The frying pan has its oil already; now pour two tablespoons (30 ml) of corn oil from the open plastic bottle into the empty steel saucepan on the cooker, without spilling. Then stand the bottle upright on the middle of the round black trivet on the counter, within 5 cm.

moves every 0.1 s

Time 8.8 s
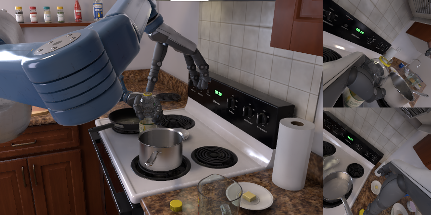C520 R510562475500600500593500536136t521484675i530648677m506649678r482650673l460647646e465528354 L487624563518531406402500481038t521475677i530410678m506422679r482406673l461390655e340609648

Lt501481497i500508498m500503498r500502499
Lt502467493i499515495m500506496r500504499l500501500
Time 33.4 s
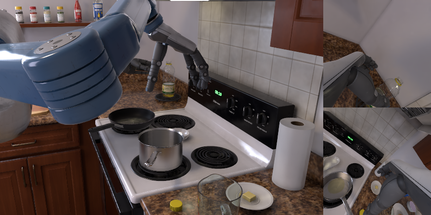C520 R509562475500600500593500536136t521484675i530648677m506649678r482650673l460647646e465528354 L483604736597524492491500400120t521504677i530363678m506363678r482362673l461367652e326599654

L499497497
hold
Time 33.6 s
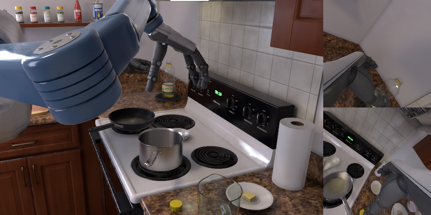C520 R509562475500600500593500536136t521484675i530648677m506649678r482650673l460647646e465528354 L483604736597524492491500400120t521504677i530363678m506363678r482362673l461367652e326599654

hold
hold
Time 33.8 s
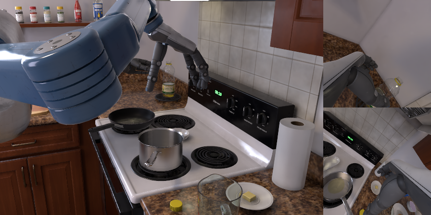C520 R509562475500600500593500536136t521484675i530648677m506649678r482650673l460647646e465528354 L483604736597524492491500400120t521504677i530363678m506363678r482362673l461367652e326600654

L499498498
hold
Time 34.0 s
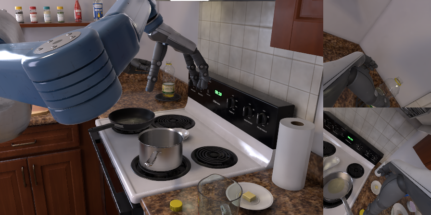C520 R509562475500600500593500536136t521484675i530648677m506649678r482650673l460647646e465528354 L483604736597524492491500400120t521504677i530363678m506363678r482362673l461367652e326600654

hold
hold
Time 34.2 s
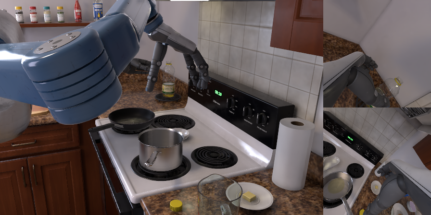C520 R509562475500600500593500536136t521484675i530648677m506649678r482650673l460647646e465528354 L483604736597524492491500400120t521504677i530363678m506363678r482362673l461367652e326600654

hold
hold
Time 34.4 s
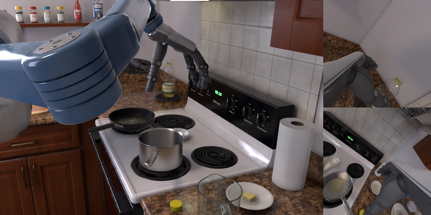C520 R509562475500600500593500536136t521484675i530648677m506649678r482650673l460647646e465528354 L483604736597524492491500400120t521504677i530363678m506363678r482362673l461367652e326600654

hold
hold
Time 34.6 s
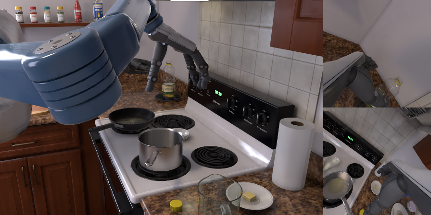C520 R509562475500600500593500536136t521484675i530648677m506649678r482650673l460647646e465528354 L483604736597524492491500400120t521504677i530363678m506363678r482362673l461367652e326600654

hold
hold
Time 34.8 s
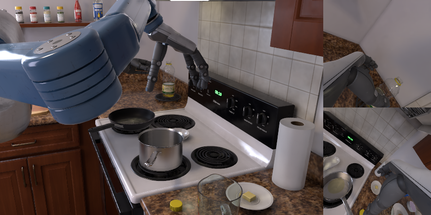C520 R509562475500600500593500536136t521484675i530648677m506649678r482650673l460647646e465528354 L483604736597524492491500400120t521504677i530363678m506363678r482362673l461367652e326600654

hold
hold
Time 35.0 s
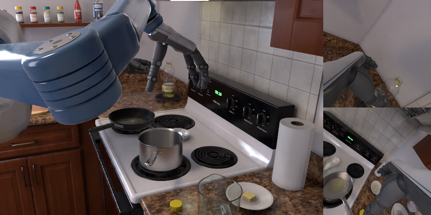C520 R509562475500600500593500536136t521484675i530648677m506649678r482650673l460647646e465528354 L483604736597524492491500400120t521504677i530363678m506363678r482362673l461367652e326600654

done
